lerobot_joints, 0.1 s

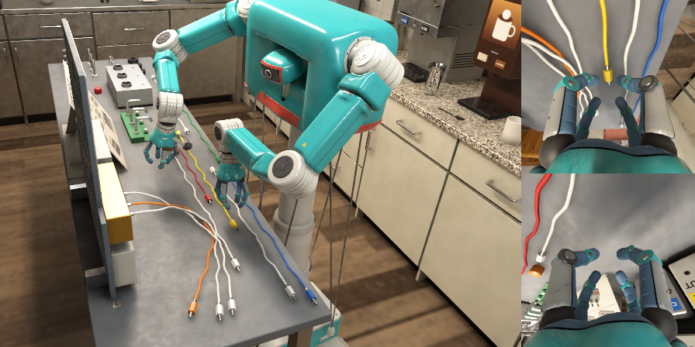R joints 49 45 -76 106 48 -85 85, 394 -233 92, 13 -19 -97, 97 -18 16, 37, tips 0 -25 123, 25 0 123, 0 25 123, -25 0 123. L joints 43 12 -78 98 41 -105 123, 278 53 73, 4 24 -97, -83 -52 -17, 37, tips 0 25 123, 25 0 123, 0 -25 123, -25 0 123. Torso joints 640. Base. Camera 837 1052 881, -46 -71 -52, -86 51 6
{"right_j1.pos": 49.1, "right_j2.pos": 44.6, "right_j3.pos": -76.3, "right_j4.pos": 105.8, "right_j5.pos": 48.3, "right_j6.pos": -84.9, "right_j7.pos": 85.5, "right_grip.pos": 30, "right_thumb_x.pos": 0.0, "right_thumb_y.pos": -25.5, "right_thumb_z.pos": 123.2, "right_index_x.pos": 25.1, "right_index_y.pos": 0.0, "right_index_z.pos": 123.2, "right_middle_x.pos": 0.0, "right_middle_y.pos": 25.1, "right_middle_z.pos": 123.1, "right_ring_x.pos": -25.2, "right_ring_y.pos": 0.0, "right_ring_z.pos": 123.0, "left_j1.pos": 43.4, "left_j2.pos": 11.6, "left_j3.pos": -77.6, "left_j4.pos": 98.0, "left_j5.pos": 41.1, "left_j6.pos": -105.3, "left_j7.pos": 123.0, "left_grip.pos": 30, "left_thumb_x.pos": 0.0, "left_thumb_y.pos": 25.4, "left_thumb_z.pos": 123.2, "left_index_x.pos": 25.2, "left_index_y.pos": 0.0, "left_index_z.pos": 123.2, "left_middle_x.pos": 0.0, "left_middle_y.pos": -25.3, "left_middle_z.pos": 123.1, "left_ring_x.pos": -24.9, "left_ring_y.pos": 0.0, "left_ring_z.pos": 123.4, "t1.pos": 639.6, "forward.pos": 0.0, "left.pos": 0.0, "turn_left.pos": 0.0}

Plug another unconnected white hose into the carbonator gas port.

{"right_j1.pos": 45.2, "right_j2.pos": 48.6, "right_j3.pos": -74.6, "right_j4.pos": 109.4, "right_j5.pos": 47.7, "right_j6.pos": -85.9, "right_j7.pos": 92.9, "right_grip.pos": 30, "right_thumb_x.pos": 0.0, "right_thumb_y.pos": -25.7, "right_thumb_z.pos": 123.1, "right_index_x.pos": 25.8, "right_index_y.pos": 0.0, "right_index_z.pos": 123.3, "right_middle_x.pos": 0.0, "right_middle_y.pos": 25.0, "right_middle_z.pos": 123.2, "right_ring_x.pos": -25.6, "right_ring_y.pos": 0.0, "right_ring_z.pos": 123.1, "left_j1.pos": 43.4, "left_j2.pos": 11.6, "left_j3.pos": -77.6, "left_j4.pos": 98.0, "left_j5.pos": 41.1, "left_j6.pos": -105.3, "left_j7.pos": 123.0, "left_grip.pos": 29, "left_thumb_x.pos": 0.0, "left_thumb_y.pos": 24.9, "left_thumb_z.pos": 123.3, "left_index_x.pos": 24.6, "left_index_y.pos": 0.0, "left_index_z.pos": 123.3, "left_middle_x.pos": 0.0, "left_middle_y.pos": -25.0, "left_middle_z.pos": 123.0, "left_ring_x.pos": -24.8, "left_ring_y.pos": 0.0, "left_ring_z.pos": 123.4, "t1.pos": 639.5, "forward.pos": 0.0, "left.pos": 0.0, "turn_left.pos": 0.0}
